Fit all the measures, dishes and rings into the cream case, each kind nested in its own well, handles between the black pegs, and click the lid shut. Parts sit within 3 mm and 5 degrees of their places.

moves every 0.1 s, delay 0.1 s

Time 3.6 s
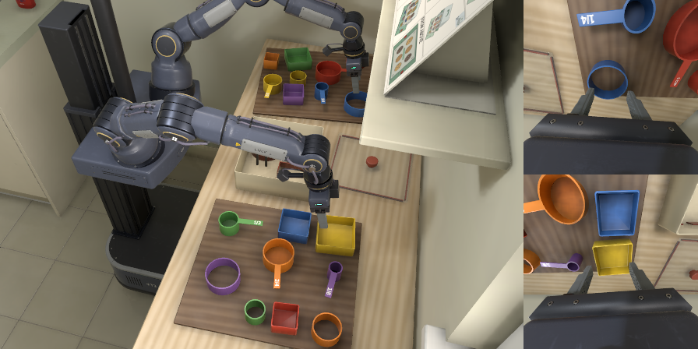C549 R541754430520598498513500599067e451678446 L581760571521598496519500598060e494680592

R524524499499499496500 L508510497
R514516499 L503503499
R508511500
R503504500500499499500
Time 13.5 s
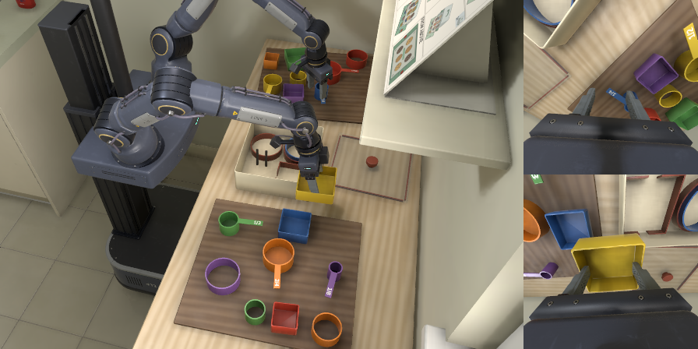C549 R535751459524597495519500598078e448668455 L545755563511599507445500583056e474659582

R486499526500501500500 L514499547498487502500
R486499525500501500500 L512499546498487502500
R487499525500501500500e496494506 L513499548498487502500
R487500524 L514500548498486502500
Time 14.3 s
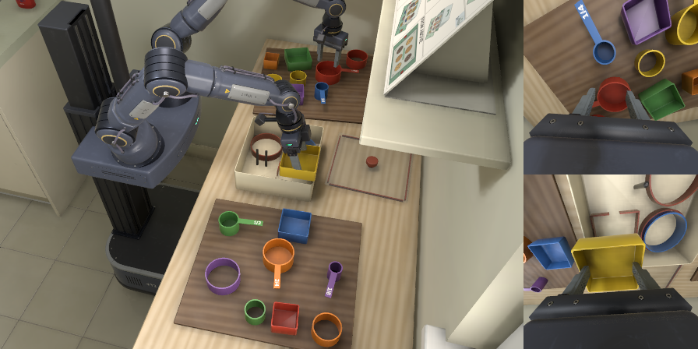C549 R525752480524597494522500598078e444660462 L558756604502600502416500555056e483667598

R494502509 L507516528499490500500
R495503506 L503515515499493500500
R496502504500501500500 L501512506499496500500
R498501502 L500506500500498500500
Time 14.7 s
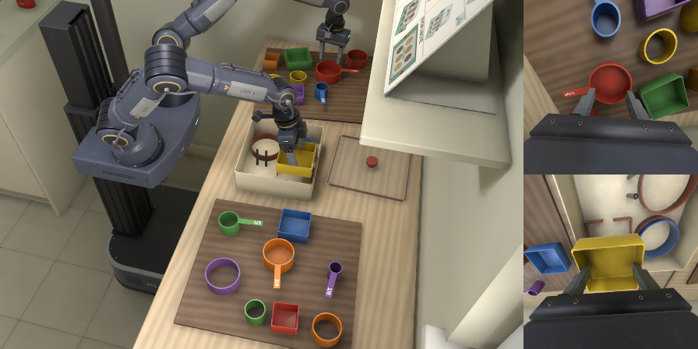C549 R523753484524597494522500598078e443659464 L561763614500600500410500543056e488674602

hold
hold
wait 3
L498499499
L498499498
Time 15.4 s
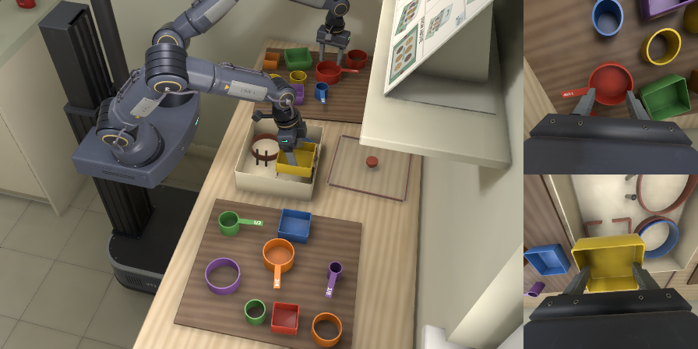C549 R523754484524597494523500597078e444659464 L561764614500600500409500542056e489675602

R499499499
hold
hold
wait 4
R498508499 L499507499500499500500
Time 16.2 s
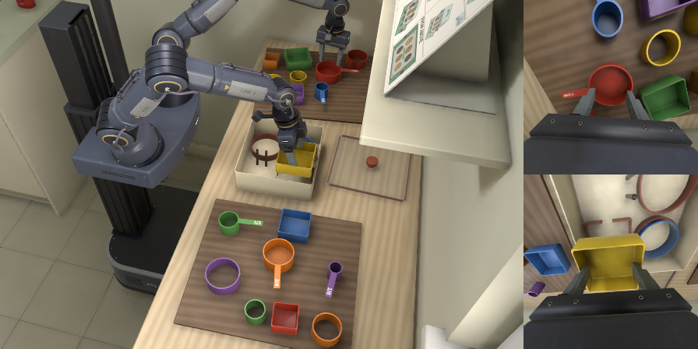C549 R523754484524597494523500597078e444660464 L561764614500600500409500542056e489675602

R497517499501499500500 L499516499500498500500
R498524499 L499521499
R499526500 L499518500
R498526500 L498514500
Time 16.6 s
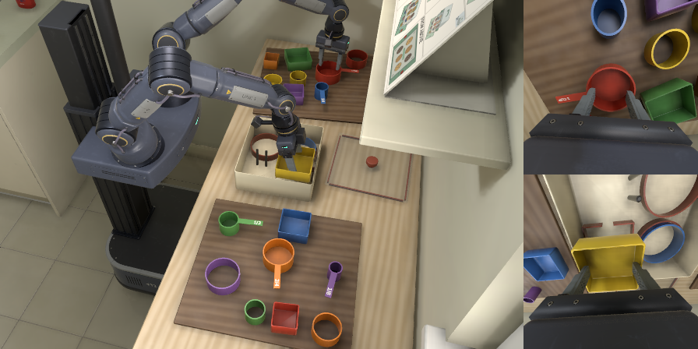C549 R523760484524597495522500598078e446661464 L561770614500600500409500541056e491678602

R499522500 L499508500500500499516
R499518500
R499514500
R499511500
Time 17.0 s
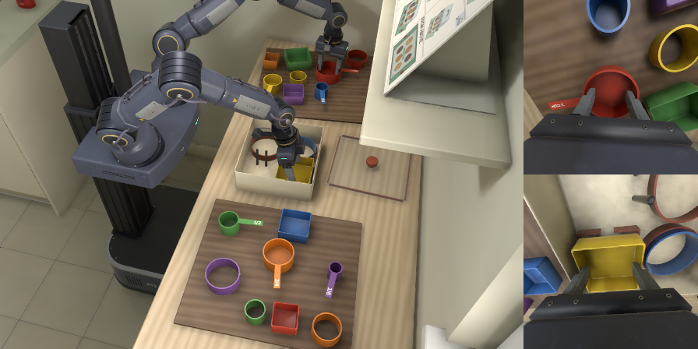C549 R523771484524597495522500598078e451665465 L561775614500600500409500541056e492679602

R499510500
R498509499
R499506499
R499502499
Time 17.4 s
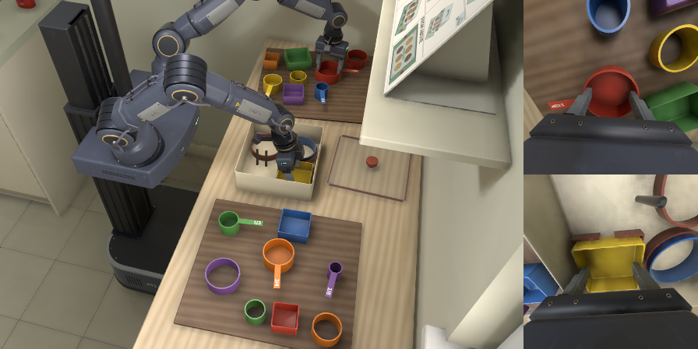C549 R523775484524597495522500598078e453667466 L561775614500600500409500541069e492679602

R499500500
L499499499
hold
R499500500500500499490 L499498499
L499491500
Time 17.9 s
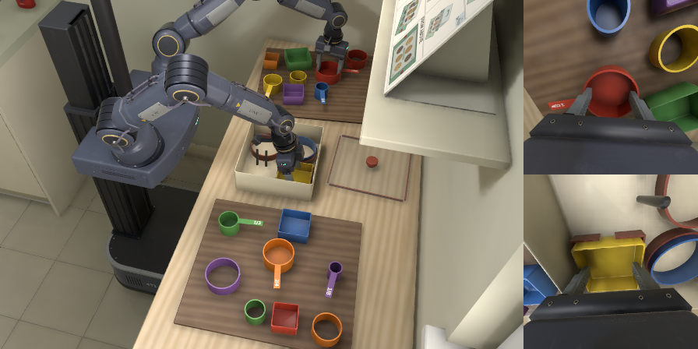C549 R523776484524597495522500598078e454667466 L561775614500600500409500541069e492679602

L499482500
L498471499500501500500
R499499499 L498461498500503500500
R499495499 L495458494500508500500
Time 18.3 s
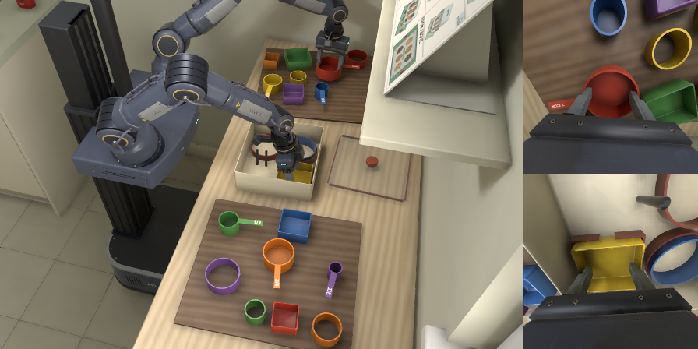C549 R523777484524597495522500598068e454667466 L561770614500600500409500541069e490676602

R499489500 L490461486500514500500
R499478500 L483473475500517500500
R498468498500500500482 L478486467500518501500
R495461494500500501500e481489490 L476494463500518501500
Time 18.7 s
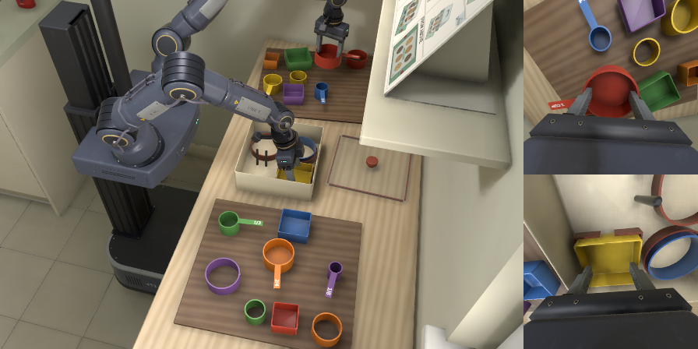C549 R523772484524597495522500598068e451665466 L557752607501600500418501558069e482667601

R492459487501500502500 L476497462500517500500
R484471474501500503500 L475499461500517500500e485487496
R477487462501500504500 L475499461500518500500
R474497457501500504500 L476499461500518500500
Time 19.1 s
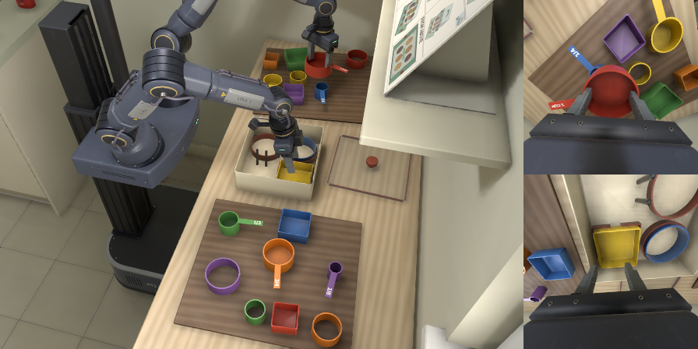C549 R519756478522597496522499598050e441660460 L547751591500600500437500577069e475660598

R474499457500499503500 L476499461500517500500
R474500457500499503500 L476499463500517500500
R474500456501500503500 L475499463500518500500
R474500458501500504500 L476499463500517500500
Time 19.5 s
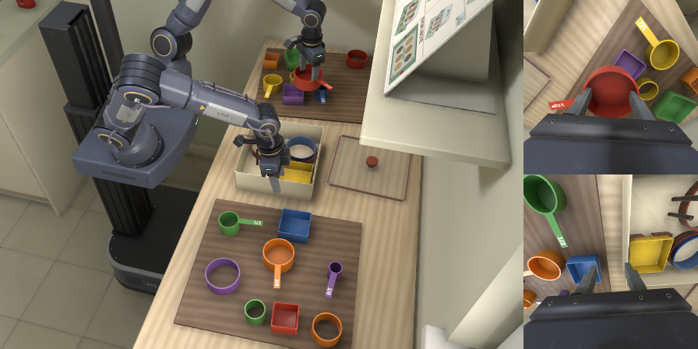C549 R510755461518598497521500598050e431658453 L537751576500600500457500590069e470655595

R473499457500499504500 L475499461500517501500
R473499456500499503500 L475499461500518501500
R474499457500500503500 L475500463500518500500
R474500457500500504500 L475500462499518500500
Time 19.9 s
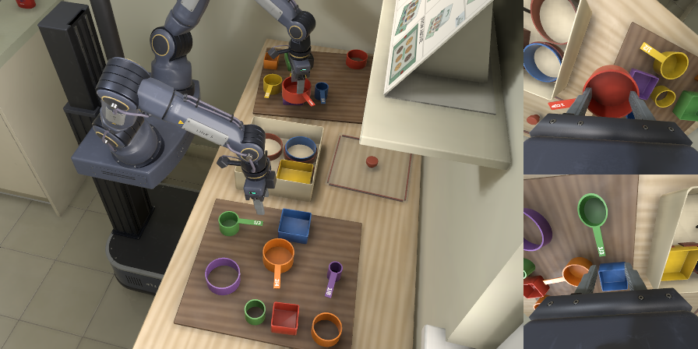C549 R497756440512599498520499598050e422657447 L526751557500600501486499599069e467653592

R474500457500500504500 L475499462499518500500
R474499456500500503500 L476499463500517500500
R473499457501500503500 L476499462500517500500
R474502458501499503500 L475500462500518500500
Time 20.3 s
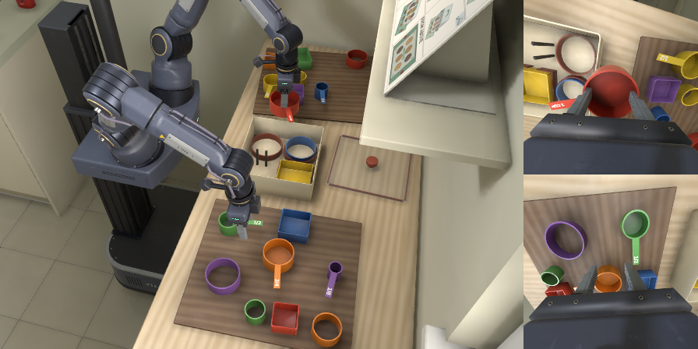C549 R486756420507600499520500598050e417658444 L515751540501600500513500599069e465652587

R476506460500499503500 L476501465500517500500
R479512466500500503500 L479502469500515501500
R484516475500500503500 L482502474499513501500
R492515488e503510489 L489504483499509500500
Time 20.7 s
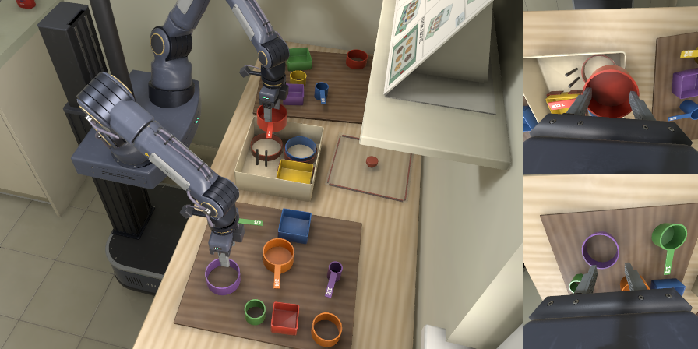C549 R475759403502600500519499598050e416661439 L505751524500600501538499593069e465653579

R496511496499500501500 L493505491500505500500
R498506500 L496503497500502500500
hold
hold
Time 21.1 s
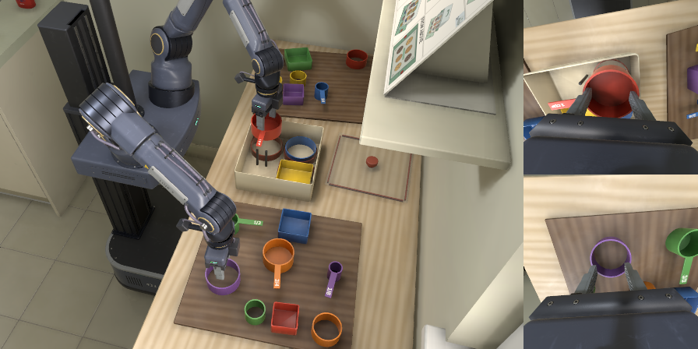C549 R473764399500600500518500598050e417664435 L501753519500600501546499589069e466654576

hold
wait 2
R500499502 L500499502
R500499503 L500499503
hold
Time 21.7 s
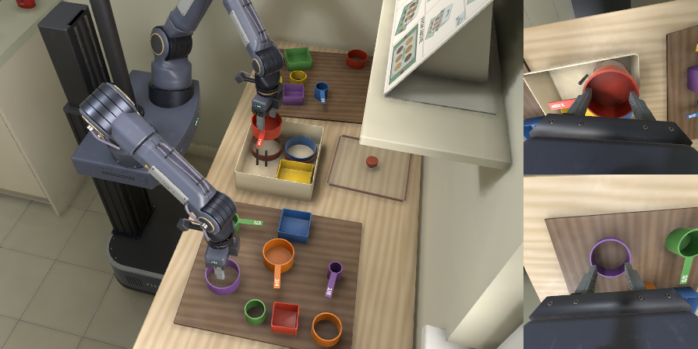C549 R473764399500600500519500598050e417664436 L502753519500600500546500589069e466654576

hold
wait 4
R498508501 L500508501
R496518500 L500517500499500500500
R497523500 L500523500
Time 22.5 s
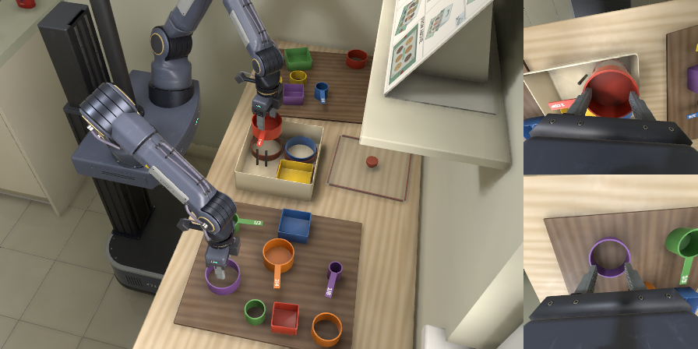C549 R473765399500600500519500598050e417664435 L502754519500600500546500589069e467654576

R499521501 L499526501
R499514501 L499525501
R499509501500500500516 L499523501
L499518501
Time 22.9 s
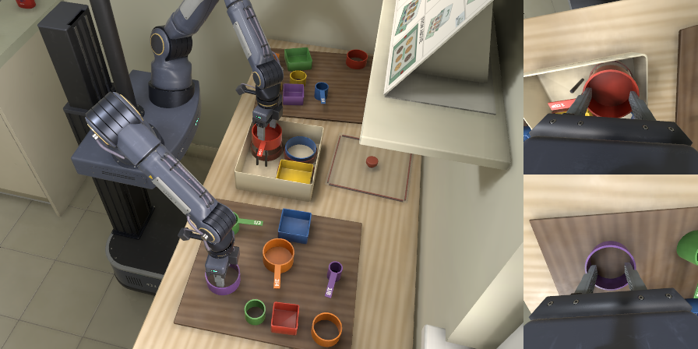C549 R472775399500600500519500598050e419668432 L502766519500600500546500589069e471658572

L499514502
L500511502
L500511501
L499509501
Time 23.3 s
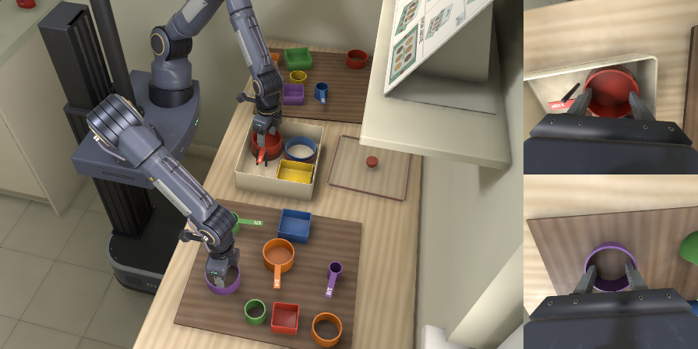C549 R472776399500600500519500598054e420669432 L502772519500600500546500589069e473661569

L499506501
hold
L499500501
hold
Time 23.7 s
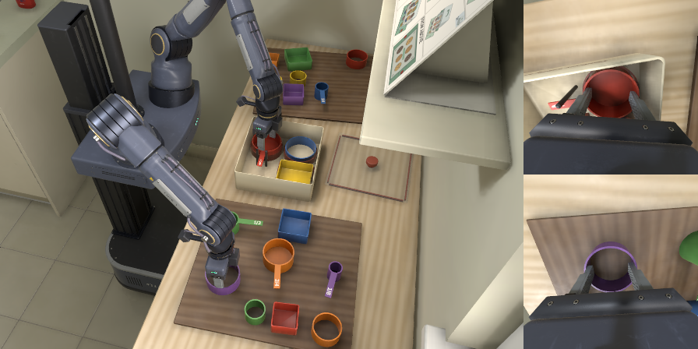C549 R472776399500600500519500598063e420669432 L502776519500600500546500589069e474662568

hold
R499492501 L499500501500500500490
R499484501
R500474501
R500467502
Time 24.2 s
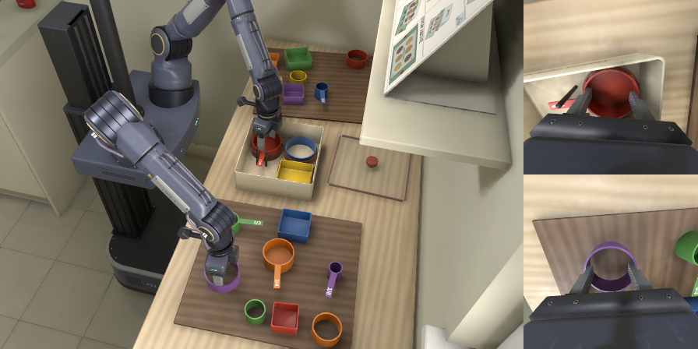C549 R472773399500600500519500598063e419667433 L502776519500600500546500589069e474662568

R502463507 L499496501
R506464514 L499489501
R510469523 L500478501
R513478530 L500468502
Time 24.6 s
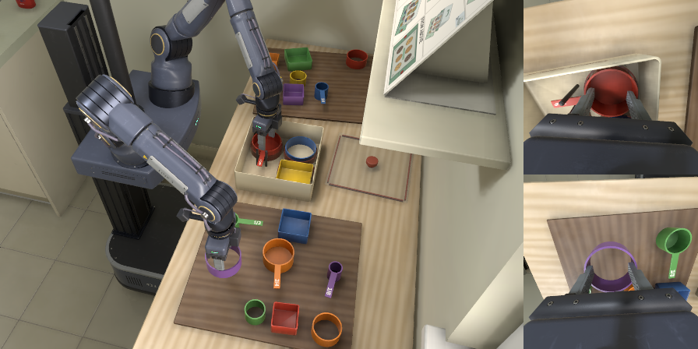C549 R474758402500600500519500598063e415661438 L502774519500600500546500589059e473661568

R517487535 L501461508500498500500
R519494540500501500500 L504459516500495500500
R519498542 L507472530500494500500
R519499542 L510488543500494500500
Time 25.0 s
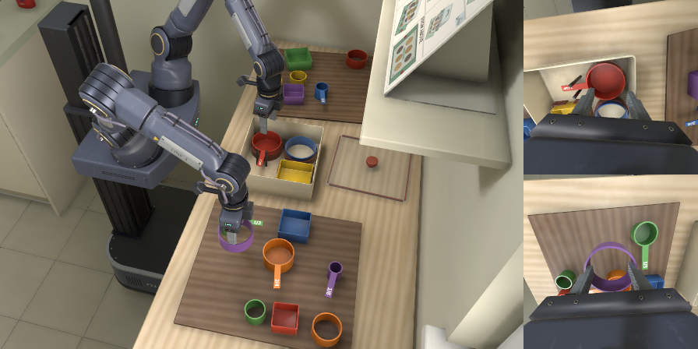C549 R481752416500600500519500598063e416658444 L503758522500600500543500590059e467655576

R520499542 L512497550500493500500
R519499541 L513499550500493500500
R519499542e514503504 L512500550500493500500
R519499541 L512500549501493500500
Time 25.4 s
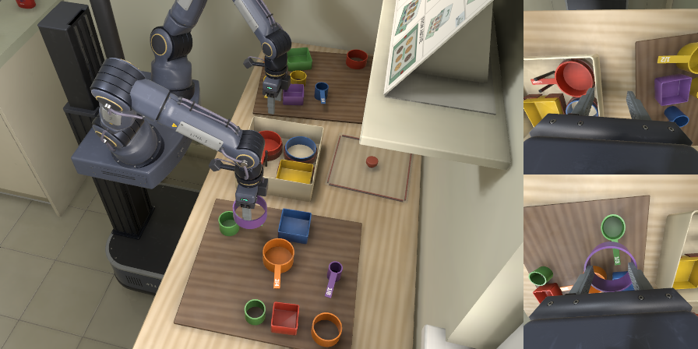C549 R491752437500600500520500598063e421657447 L509755545500600499532501595059e464651589

R519499541500501500500 L512499549501493500500
R519499541 L512499550500494500500
R519499541 L512500550500494500500
R519499540 L511500548501493500500
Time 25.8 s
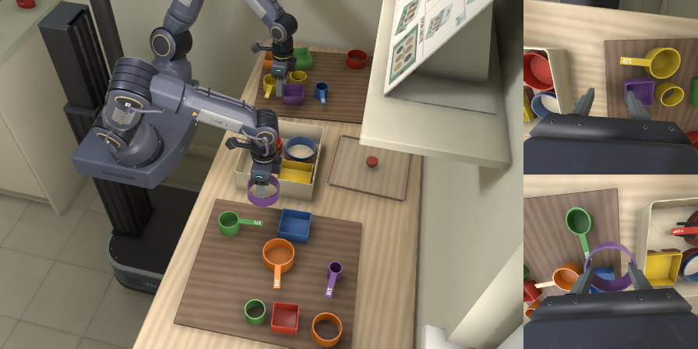C549 R499752452500600500521500598063e429658450 L514755564500600499524501597059e461651599

R519499540 L512499548501493500500
R519499541 L512499549500493500500
R518499540 L512499548500493500500
R519500540 L512499548500493500500
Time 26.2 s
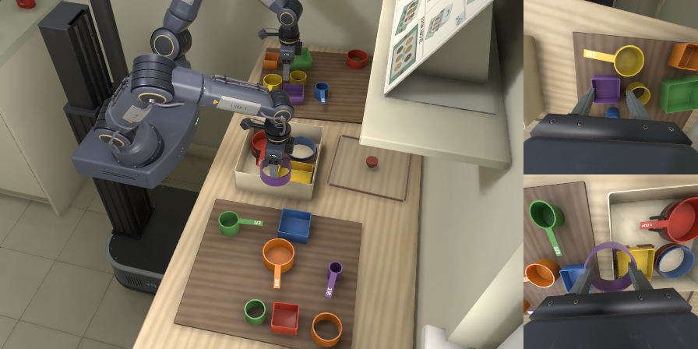C549 R509752472500600499520501598063e438660456 L520756588500600499512501599059e459651606

R519500541 L512499549501493499500
R519499540501501500500 L512500548501494499500
R519499540 L512499547500494500500
R518500539 L511500548500493500500
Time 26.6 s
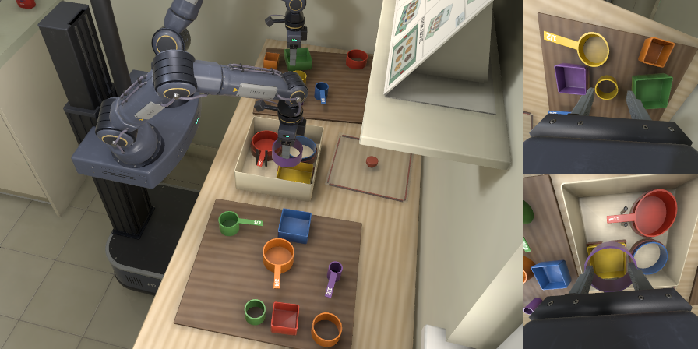C549 R518752490499600500521500598063e448663464 L526755609500600500502500600059e460653611

R518500539500500499500 L512502549500493500500
R517500536e520514520 L511505546501493500500
R515502532 L509511538501494500500
R511503524 L506516527500495499500
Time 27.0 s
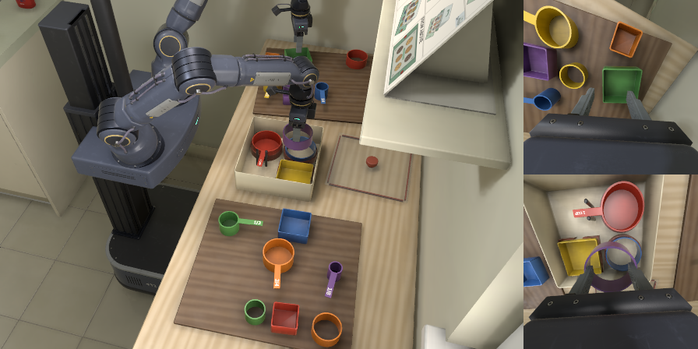C549 R525752505500600500522500598063e457668474 L531757628500600500493500600059e465658615

R507504517 L503515515500497499500
R503504509 L500511505501498500500
R501502503 L499505500
hold
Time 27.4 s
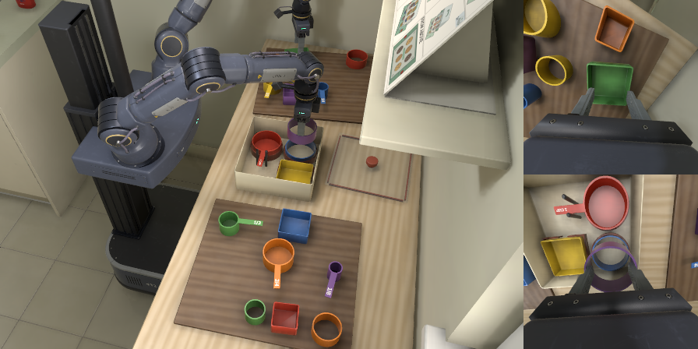C549 R529754513500600500522500598063e462672479 L533763636500600500487500599059e470662618

L499499499
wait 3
L499499498
R498500498 L499499497
hold
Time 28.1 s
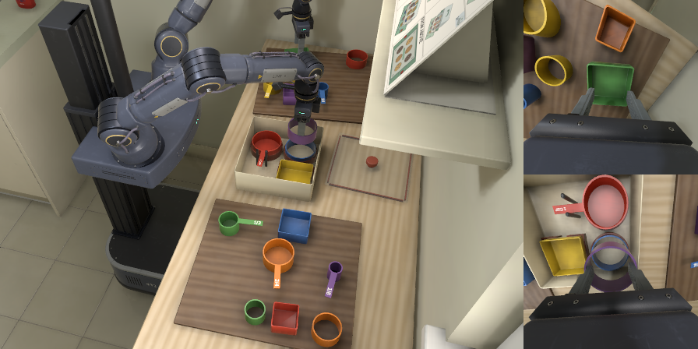C549 R529754514500600500522500598063e462672479 L533764636500600500487500599059e470662618

R499499498
hold
hold
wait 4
R499510499 L498507499
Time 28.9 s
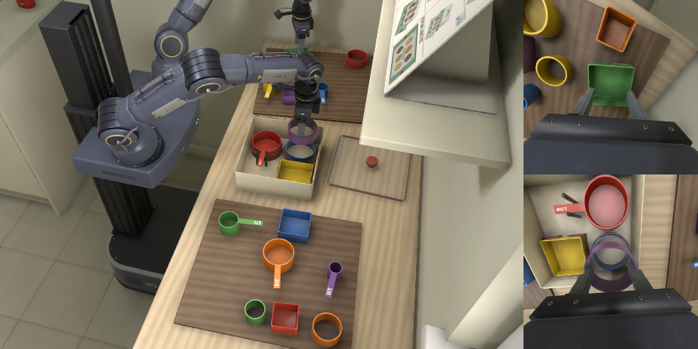C549 R529754513500600500522500598063e462672479 L533764635500600500487500599059e470662617

R499521499 L498516498
R499528499 L499520498
R499531499 L499520499
R498527499 L499514499500499499500
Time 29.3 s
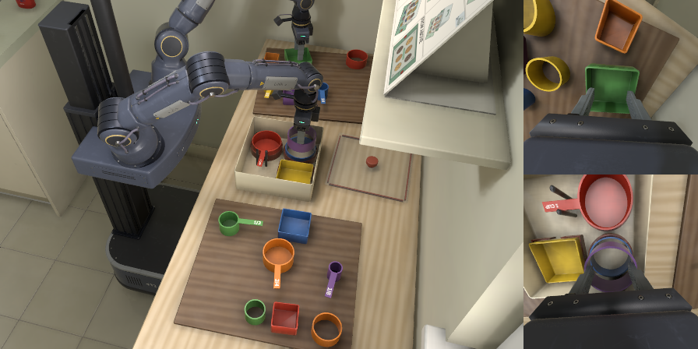C549 R529763513500600500522500598063e464675479 L533770635500600500487500599059e473664618

R498521500 L499508499500499499513
R499516500 L499502500500500500500
R499515499
R499513499
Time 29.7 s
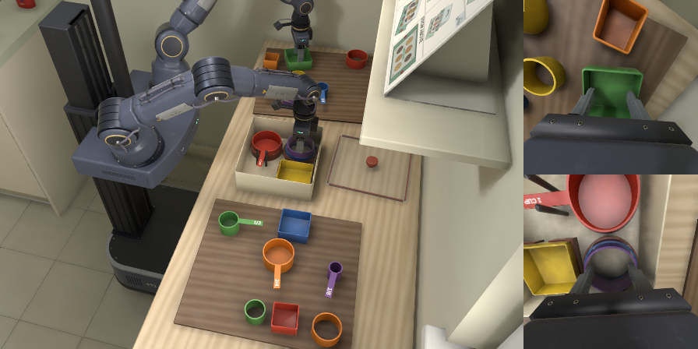C549 R529774513500600500522500598063e467679480 L533775635500600500486500599066e475666618

R499509499
R499504499
hold
hold
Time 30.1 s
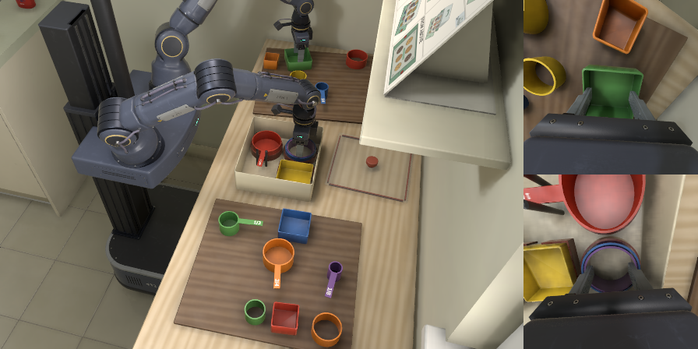C549 R529778513500600500522500598063e468681480 L533775635500600500487500599069e475666618

R499500499500500500490 L499491499
L499482499
L499469499
R499499499 L498460498
